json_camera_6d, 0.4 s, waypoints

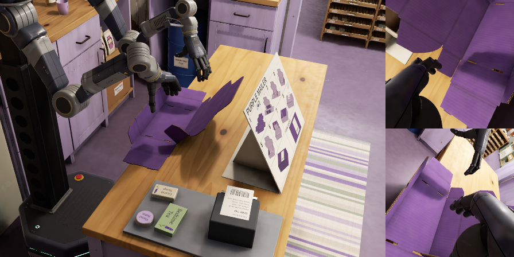R -105 -94 1407, 8 83 55, 41 -53 74, 96, tips 15 -11 123, 21 104 124, 4 106 125, -12 107 121, -28 105 102. L -20 -234 1678, -23 71 66, -57 -65 50, 96, tips 15 36 106, 22 -130 107, 4 -130 108, -13 -131 104, -30 -124 85. Base. Camera 1810, 4 -81 -59
{"right": {"position": [-0.105, -0.094, 1.407], "rotation": [-0.908, -0.170, 0.383, 0.411, -0.534, 0.739], "gripper": 0.096, "thumb": [0.015, -0.011, 0.123], "index": [0.021, 0.104, 0.124], "middle": [0.004, 0.106, 0.125], "ring": [-0.012, 0.107, 0.121], "little": [-0.028, 0.105, 0.102]}, "left": {"position": [-0.020, -0.234, 1.678], "rotation": [-0.785, 0.263, -0.562, -0.574, -0.651, 0.497], "gripper": 0.096, "thumb": [0.015, 0.036, 0.106], "index": [0.022, -0.130, 0.107], "middle": [0.004, -0.130, 0.108], "ring": [-0.013, -0.131, 0.104], "little": [-0.030, -0.124, 0.085]}, "base": [0.000, 0.000, 0.000]}

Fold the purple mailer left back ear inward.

{"right": {"position": [-0.081, -0.064, 1.492], "rotation": [-0.928, -0.171, 0.332, 0.368, -0.558, 0.744], "gripper": 0.096, "thumb": [0.015, -0.013, 0.122], "index": [0.021, 0.106, 0.124], "middle": [0.004, 0.107, 0.125], "ring": [-0.012, 0.107, 0.121], "little": [-0.028, 0.106, 0.102]}, "left": {"position": [0.015, -0.209, 1.696], "rotation": [-0.452, 0.440, -0.776, -0.826, -0.535, 0.178], "gripper": 0.096, "thumb": [0.015, 0.036, 0.106], "index": [0.022, -0.130, 0.107], "middle": [0.004, -0.130, 0.108], "ring": [-0.013, -0.131, 0.104], "little": [-0.030, -0.125, 0.083]}, "base": [0.000, 0.000, 0.000]}
